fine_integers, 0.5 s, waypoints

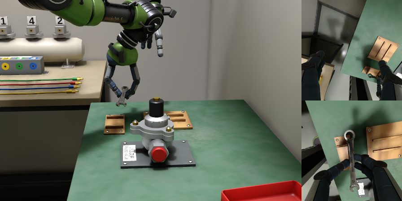R 356 129 98, 0 -1 -100, 100 -7 0, 7, tips 0 -12 144, 12 12 146, -12 12 146. L 458 325 192, 0 -1 -100, 26 -97 1, 126, tips 0 75 145, 12 -73 147, -12 -74 147. Base. Camera 366 -1021 457, 6 95 -32, 100 -6 0
35610,12881,9777,22912,21375,-125,683,0,-1228,14366,1151,1177,14619,-1152,1152,14646,45800,32461,19248,31076,4138,-19,12610,0,7545,14540,1151,-7344,14690,-1152,-7358,14695,0,0,0

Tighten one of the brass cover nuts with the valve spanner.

49095,10799,12328,26298,16975,-167,0,0,964,13174,1151,-911,13628,-1151,-1042,13549,45929,32512,19170,31081,4138,-29,12610,0,7539,14544,1151,-7378,14677,-1151,-7343,14719,6,-3,-3
